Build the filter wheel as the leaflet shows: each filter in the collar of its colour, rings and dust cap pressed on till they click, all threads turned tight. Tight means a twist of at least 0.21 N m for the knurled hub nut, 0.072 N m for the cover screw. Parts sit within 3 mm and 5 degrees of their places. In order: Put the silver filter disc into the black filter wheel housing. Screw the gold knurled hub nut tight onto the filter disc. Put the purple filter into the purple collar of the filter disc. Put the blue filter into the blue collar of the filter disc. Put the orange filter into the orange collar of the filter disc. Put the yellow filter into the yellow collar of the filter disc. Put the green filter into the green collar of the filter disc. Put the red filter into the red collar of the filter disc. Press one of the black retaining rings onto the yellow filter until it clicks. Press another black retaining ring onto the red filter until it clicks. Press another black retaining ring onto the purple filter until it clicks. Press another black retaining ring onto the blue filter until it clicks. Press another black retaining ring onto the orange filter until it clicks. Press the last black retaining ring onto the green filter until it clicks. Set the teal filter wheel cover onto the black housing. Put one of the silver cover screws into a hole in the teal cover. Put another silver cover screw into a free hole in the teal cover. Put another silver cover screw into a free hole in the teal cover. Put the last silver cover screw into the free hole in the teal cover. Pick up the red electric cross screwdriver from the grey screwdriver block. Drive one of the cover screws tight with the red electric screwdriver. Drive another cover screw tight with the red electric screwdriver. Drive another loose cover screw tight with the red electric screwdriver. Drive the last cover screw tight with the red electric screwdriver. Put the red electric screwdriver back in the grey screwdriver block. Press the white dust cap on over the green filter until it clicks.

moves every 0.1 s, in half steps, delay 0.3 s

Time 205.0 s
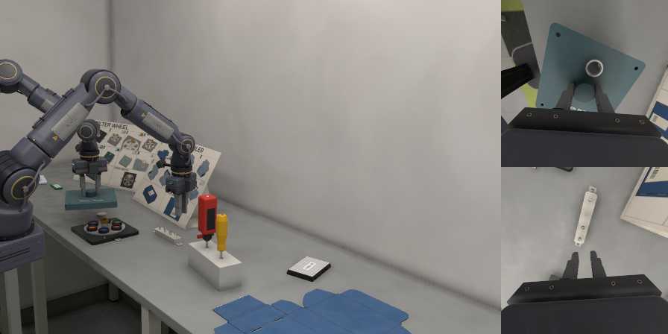C514 R448641645500600500547500588022e394536610 L363640686500600500585501553039e297538682

L520494472500540500500
L520494472500538500500
L518496471500538500500
L518498471500538500500
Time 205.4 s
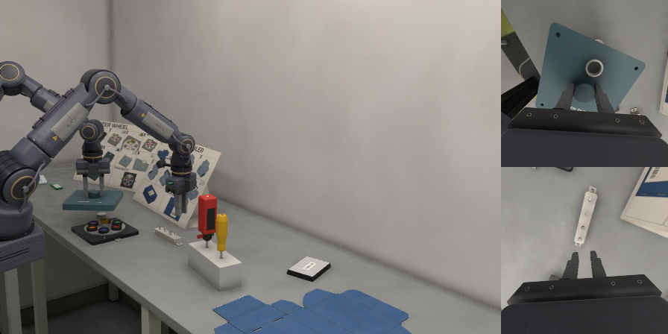C514 R448641645500600500547500588022e394536610 L367639680500600500596500527039e300539681

L518500471498538498500
L518502471500538498500
L518504473500538500500
L518506471500538500500
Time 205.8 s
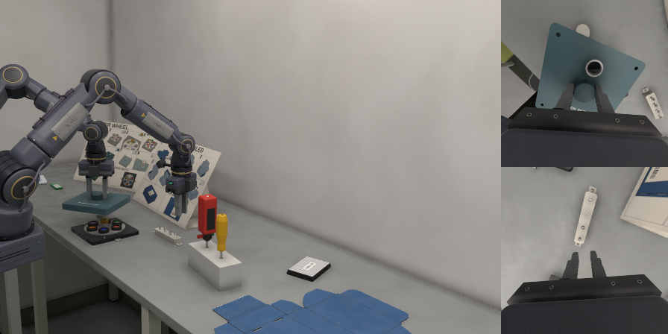C514 R448641645500600500547500588022e394536610 L372639675500600500600500499039e303541681

L518510473500538500500
L520510472500538498500
L518512473500536500500
L513512478500528500500
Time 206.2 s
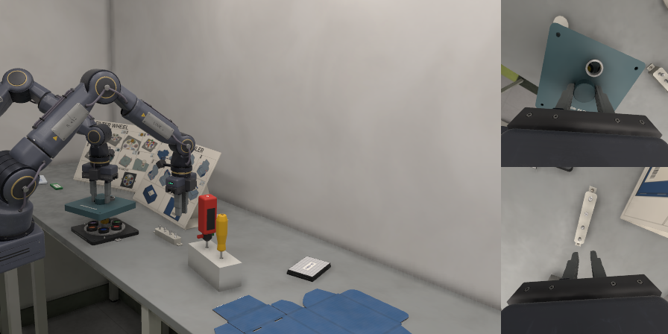C514 R448641645500600500547500588022e394536610 L376641669500600500596500471039e307545680

L508512483500520500500e515522505
L504506493500510498500e507516508
Le503508505
hold
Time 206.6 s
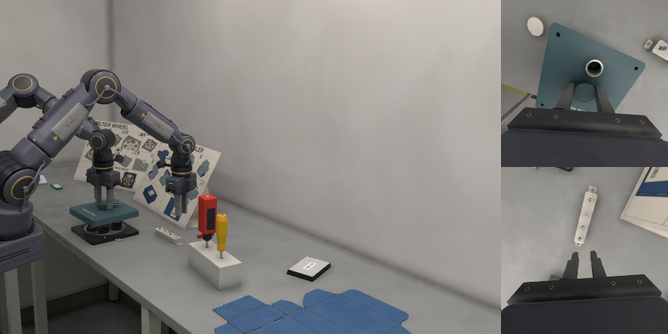C514 R448641645500600500547500588022e394536610 L380644664500600500586500449039e312549679

L496496499
hold
hold
hold
hold
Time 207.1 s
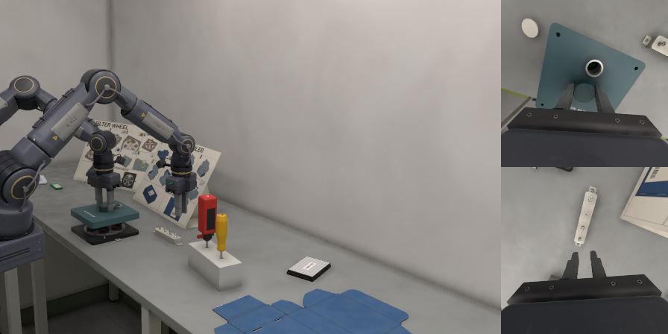C514 R448641645500600500547500588022e394536610 L381645663500600500585500447039e313550680

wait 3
L496496501
hold
L496496501
hold
hold
L496518499500502500500
